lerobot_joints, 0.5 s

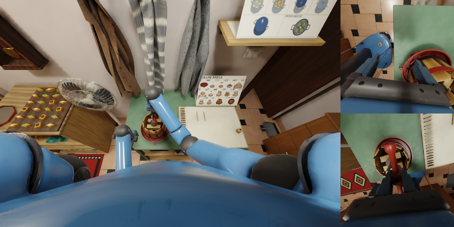R joints -39 25 91 -1 -113 -136, 474 96 318, 5 2 -100, -9 -100 -3, 28. L joints 11 -18 117 0 -98 -110, 318 260 175, 1 0 -100, 99 -17 1, 94. Torso joints 842. Base. Head 0 61. Camera 97 1 990, 49 0 -87, 0 -100 0
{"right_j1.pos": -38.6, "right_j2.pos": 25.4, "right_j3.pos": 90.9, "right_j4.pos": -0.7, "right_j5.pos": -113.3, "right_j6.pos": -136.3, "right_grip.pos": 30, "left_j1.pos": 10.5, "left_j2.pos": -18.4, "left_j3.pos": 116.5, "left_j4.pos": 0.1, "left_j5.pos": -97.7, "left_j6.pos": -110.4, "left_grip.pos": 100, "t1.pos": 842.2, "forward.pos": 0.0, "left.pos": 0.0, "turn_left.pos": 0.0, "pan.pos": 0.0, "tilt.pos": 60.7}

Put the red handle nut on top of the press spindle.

{"right_j1.pos": -41.3, "right_j2.pos": 31.4, "right_j3.pos": 82.6, "right_j4.pos": -0.2, "right_j5.pos": -113.9, "right_j6.pos": -138.4, "right_grip.pos": 17, "left_j1.pos": 10.5, "left_j2.pos": -18.5, "left_j3.pos": 116.6, "left_j4.pos": 0.1, "left_j5.pos": -97.7, "left_j6.pos": -110.4, "left_grip.pos": 100, "t1.pos": 842.3, "forward.pos": 0.0, "left.pos": -0.1, "turn_left.pos": 0.0, "pan.pos": 0.0, "tilt.pos": 60.7}
